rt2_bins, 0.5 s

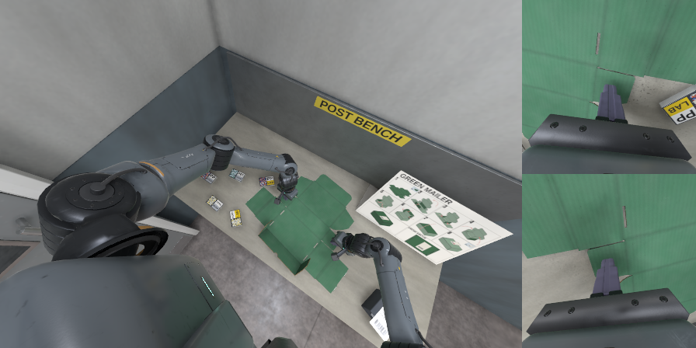R 492 -159 35, -1 15 -99, -6 99 15, 0. L 473 151 36, 1 -15 -99, -6 99 -15, 0. Base. Camera 198 45 942, 26 30 -92, 76 -65 0

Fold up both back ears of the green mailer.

0 131 92 111 102 125 129 253 126 169 111 154 129 129 255 128 128 128
